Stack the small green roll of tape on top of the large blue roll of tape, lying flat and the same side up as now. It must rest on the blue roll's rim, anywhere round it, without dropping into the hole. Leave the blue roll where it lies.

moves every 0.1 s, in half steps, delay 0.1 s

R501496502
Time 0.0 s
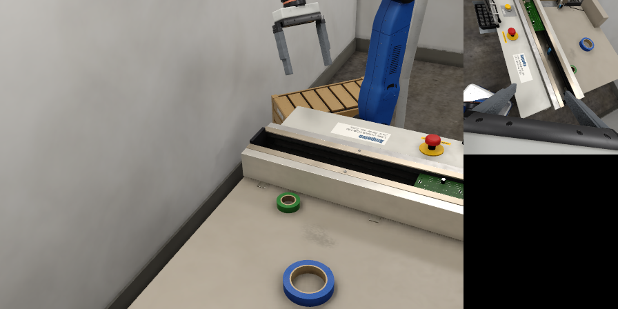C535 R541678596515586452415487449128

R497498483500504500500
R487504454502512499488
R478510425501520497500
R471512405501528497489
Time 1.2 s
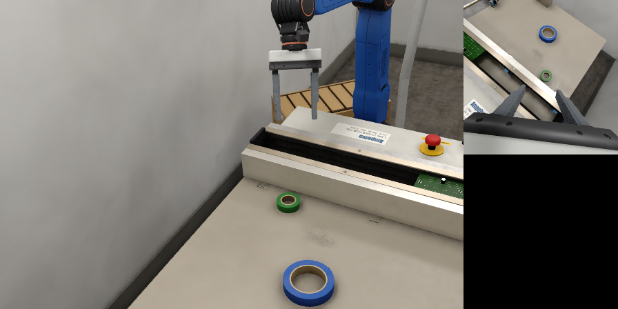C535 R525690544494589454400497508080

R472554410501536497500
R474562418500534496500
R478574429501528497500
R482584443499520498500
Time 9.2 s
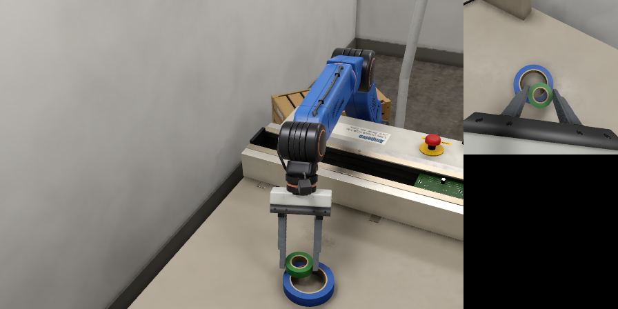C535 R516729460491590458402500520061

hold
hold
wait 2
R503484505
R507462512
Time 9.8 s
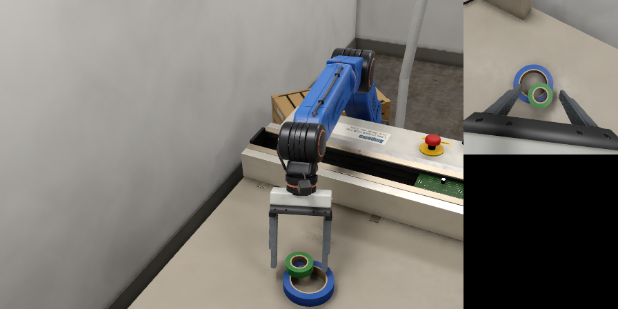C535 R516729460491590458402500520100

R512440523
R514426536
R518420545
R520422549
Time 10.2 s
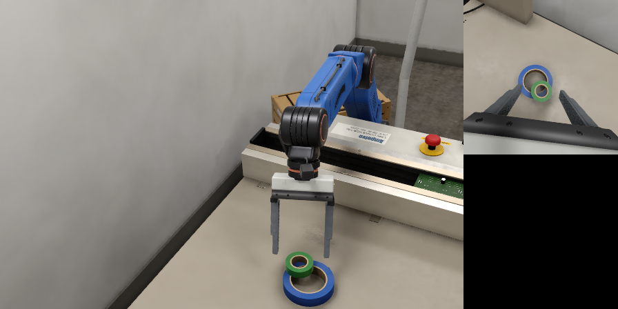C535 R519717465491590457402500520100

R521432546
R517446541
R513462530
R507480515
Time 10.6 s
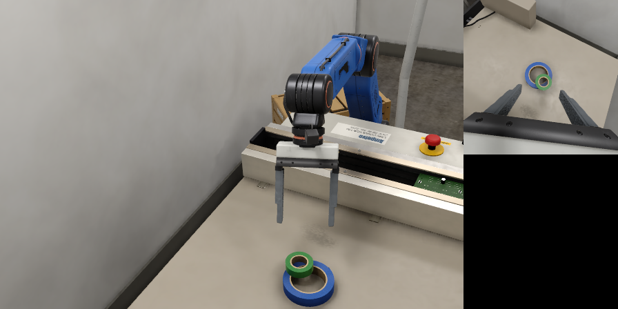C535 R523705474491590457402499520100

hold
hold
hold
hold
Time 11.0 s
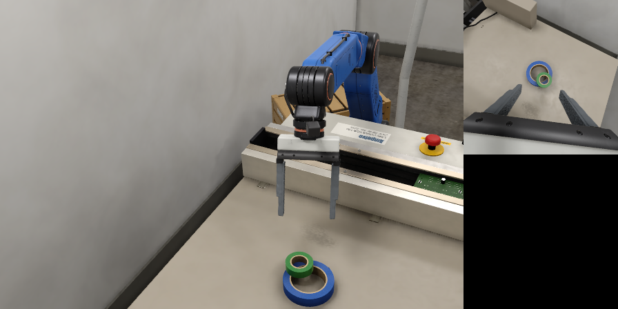C535 R523704475491590458402500520100

hold
hold
hold
hold
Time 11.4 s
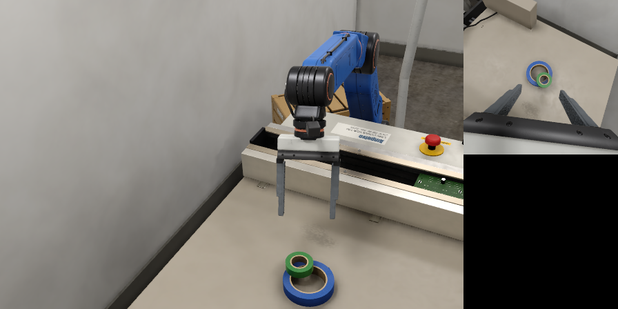C535 R523704475491590458402500520100

hold
hold
hold
hold
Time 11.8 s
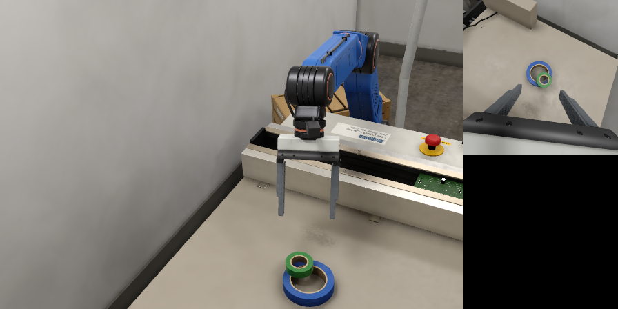C535 R523704475491590458402500520100

done
